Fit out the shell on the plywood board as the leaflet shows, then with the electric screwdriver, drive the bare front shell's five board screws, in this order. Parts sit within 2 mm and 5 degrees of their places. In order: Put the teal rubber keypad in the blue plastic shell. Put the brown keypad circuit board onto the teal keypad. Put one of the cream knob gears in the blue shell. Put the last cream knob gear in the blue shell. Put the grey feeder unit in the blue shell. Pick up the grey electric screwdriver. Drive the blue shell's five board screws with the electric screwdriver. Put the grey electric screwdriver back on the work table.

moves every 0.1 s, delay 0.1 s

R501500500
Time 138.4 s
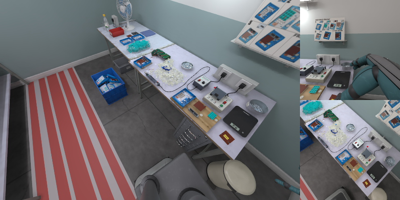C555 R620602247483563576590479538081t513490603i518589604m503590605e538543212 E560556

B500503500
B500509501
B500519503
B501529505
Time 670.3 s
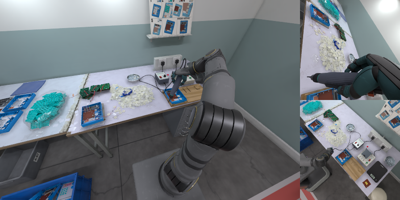C545 R541586370495598518417485554030t513515605i520558605m505558605e536548278 E483545

R448510493481511521500
R450515493480511521500
R453521494480511521500
R455527493480511521500
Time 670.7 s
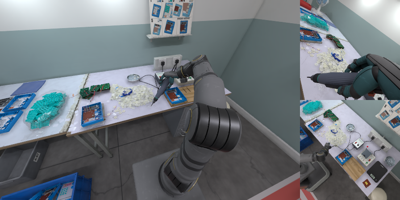C545 R522590367471596498430480569030t512515605i520557605m505558605e534548278 E483545

R458532494481511521500
R460537494481511521500
R461539494481511521500
R462541494480511521500
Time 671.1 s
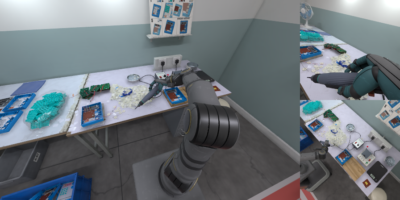C545 R505600365447583482445482581030t512515605i520557605m505558605e534548279 E483545

R462541493480511521500
R462541493480511520500
R464539493482511519500e519509525
R468537494484510517500e521512528
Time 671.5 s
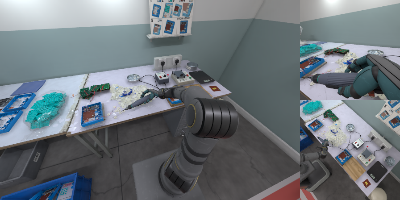C545 R491614362425561473460491591030t511515605i520557605m505558605e538550285 E483545

R478532496488507513500
R486528498493504508500
R493524499
R498524500
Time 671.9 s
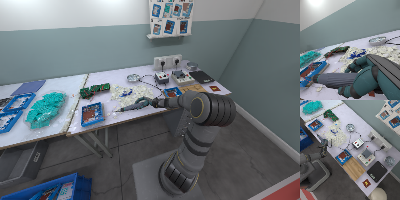C545 R481625360414542472469500595030t511515605i520557605m505558605e545554294 E483545

R500523500
R501522500
R500514500t505530491
R500507500
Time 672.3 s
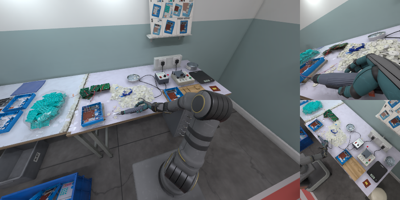C545 R481634360413541472470500595030t511515605i520557605m505558605e549558300 E483545

hold
hold
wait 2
R501501501
R501502501
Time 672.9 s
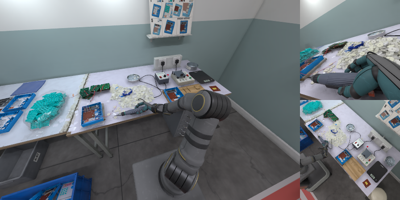C545 R481636360413542473470500595030t512515605i520557605m505558605e549559302 E483545

R501504501
R500504500t506530491
R500505500
R500505500
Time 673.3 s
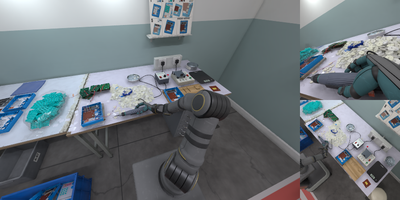C545 R481637360413542473470500595030t512515605i520557605m505558605e550560303 E483545

R500505500
R501504500
R501503500
R500499500
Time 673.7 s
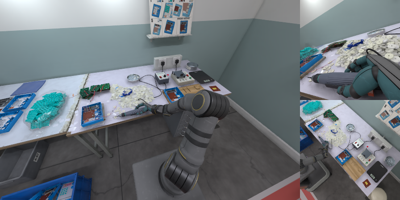C545 R481639360413542473470500595030t513515605i520557605m505558605e551561304 E483545

hold
hold
hold
hold
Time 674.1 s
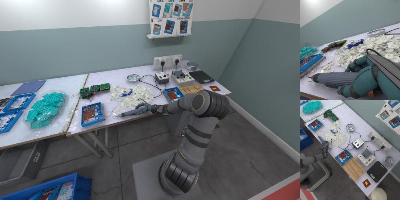C545 R481638360414542473470500595030t513515605i520558605m505558605e550561304 E483545

Rt503530490
R501500500t502519496i498491498m500491497
Rt500503500i500498500m500498500
R501501500t500499500i500501500m500501500
Rt500499500i500501500m500501500
Rt501499499i500502499m500502499
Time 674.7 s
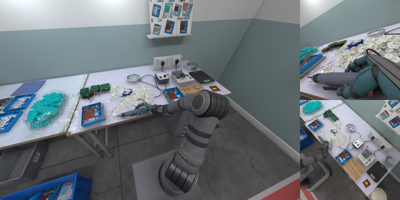C545 R481639360414542473470500595034t513512605i521559605m505559606e550561304 E483545

Rt501499500i500502500m500502500
Rt500495500i500508500m500508500
Rt500491499i500513500m500513500
Rt500492500i500512500m500512500
Rt500495500
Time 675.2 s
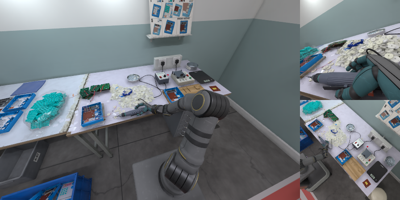C545 R481639360414542473470500595050t513506605i521569605m505569606e550561304 E483545

hold
Rt499500500
hold
Rt500501500
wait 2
R500499501
R500497501
R500496500
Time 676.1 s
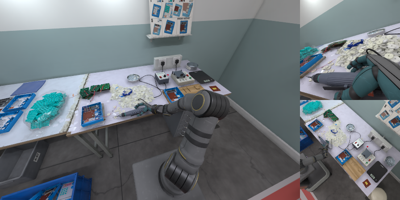C545 R481638360414542473470500595058t513504605i521574605m505574605e550561304 E483545

R500495500
hold
hold
hold
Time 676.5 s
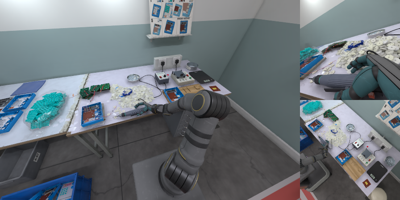C545 R481637360413542473470500595058t513504605i521574605m505574605e550560303 E483545

hold
R501491500
R501483500
R500476500
R500474500
R500474500500500499500
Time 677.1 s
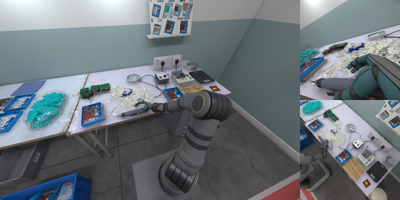C545 R481633360413542473470500595058t513504605i521574605m505574605e548557299 E483545

R500474500500500498500
R499472500502500493500
R499468501504501489500
R499463500505501484500
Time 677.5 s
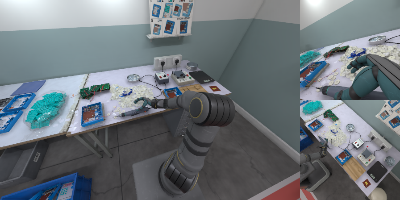C545 R481624360415544473470500595058t513504605i521574605m505574605e542552292 E483545

R499460500506501481500
R498458500506500479500
R498458500507500479500
R498458500506500480500
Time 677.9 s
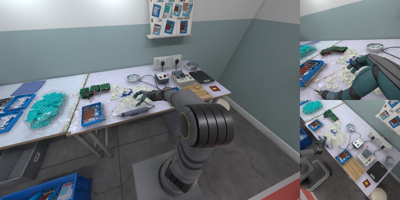C545 R481611360426563477471500596058t513504605i521574605m505574605e530548277 E483545

R499461500506501481500
R499468500505501484500
R499476500504501488500
R499486501
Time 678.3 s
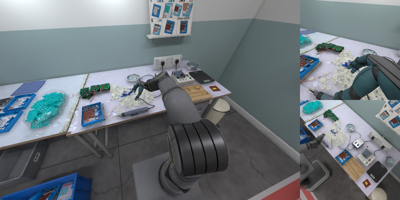C545 R481598360443580483472500596058t513504605i521574605m505574605e522548267 E483545

R500493501
hold
hold
hold
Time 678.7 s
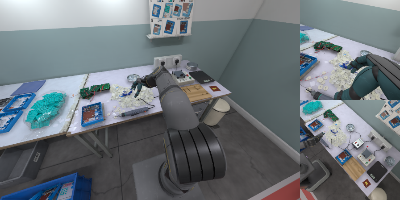C545 R481594360447584485472500596058t513504605i521574605m505574605e521548265 E483545

hold
hold
hold
hold
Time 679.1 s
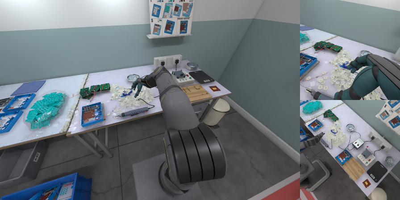C545 R481594360447584485472500596058t513504605i521574605m505574605e521548265 E483545

hold
hold
hold
hold
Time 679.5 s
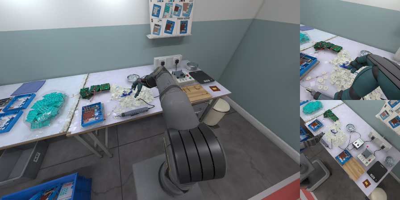C545 R481594360447584485472500596058t513504605i521574605m505574605e521548265 E483545

done
